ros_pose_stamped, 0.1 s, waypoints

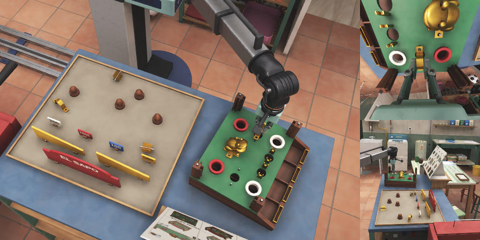R 633 -555 128, 0 0 -100, -99 15 0, 15. Base. Camera 562 -1203 1147, -16 48 -86, 93 37 4
pose: {position: {x: 0.6332, y: -0.5553, z: 0.1278}, orientation: {x: -0.651, y: 0.759, z: 0.000, w: 0.001}}
gripper: {position: 0.0150}
base: {forward: 0.0000, left: 0.0000, turn_left: 0.000}

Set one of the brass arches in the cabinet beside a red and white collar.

pose: {position: {x: 0.6332, y: -0.5552, z: 0.1225}, orientation: {x: -0.651, y: 0.759, z: -0.002, w: 0.002}}
gripper: {position: 0.0068}
